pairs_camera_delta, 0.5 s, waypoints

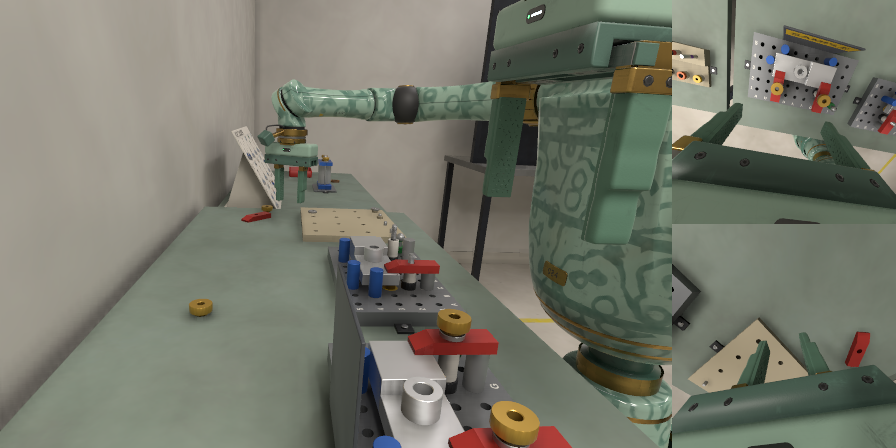R -105 -64 964, -5 97 25, -94 -13 32, 42. L 134 -18 273, -5 96 26, -10 -27 96, 110. Base. Camera 269, 6 -97 -25

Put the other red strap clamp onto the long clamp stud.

R: position x=-31 y=+20 z=+47 rotation rx=-0.6 ry=+17.0 rz=+4.7 | L: position x=+0 y=+0 z=+0 | base forward=+0 left=+0 turn_left=+0.0
